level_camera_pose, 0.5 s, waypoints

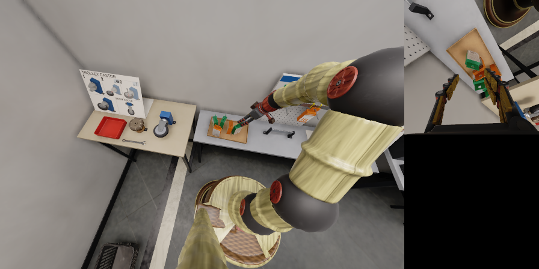R 273 731 455, -22 95 22, -70 0 -71, 68. Base. Camera 941, 0 90 43, 100 0 0
R568683364478595522430500429068 B500500500

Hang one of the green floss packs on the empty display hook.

R542689378471594516453500412068
